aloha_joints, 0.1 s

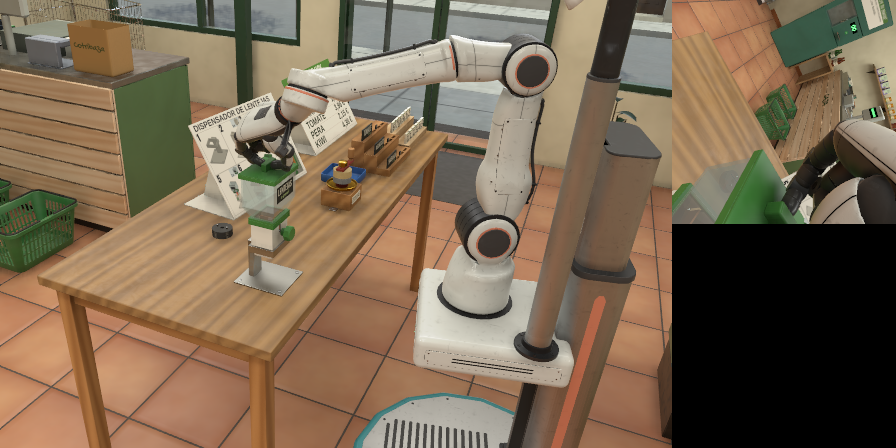R joints -12 -9 113 -68 66 19, 560 -60 304, -7 -50 -86, 97 -23 5, 4, tips 24 48 154, 26 82 157, 9 64 88, -14 61 79, -31 60 72. Torso joints 430. Base. Camera 215 1194 851, 13 -87 -47, -99 -17 4
[-0.210, -0.153, 1.972, -1.189, 1.157, 0.339, 0.03, 0.024, 0.048, 0.154, 0.026, 0.082, 0.157, 0.009, 0.064, 0.088, -0.014, 0.061, 0.079, -0.031, 0.060, 0.072, 0.430, 0.000, 0.000, 0.000]

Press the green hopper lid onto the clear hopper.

[-0.210, -0.152, 1.973, -1.190, 1.156, 0.340, 0.10, 0.024, 0.039, 0.155, 0.024, 0.092, 0.156, 0.009, 0.063, 0.094, -0.014, 0.058, 0.083, -0.031, 0.059, 0.075, 0.430, 0.000, 0.000, 0.000]
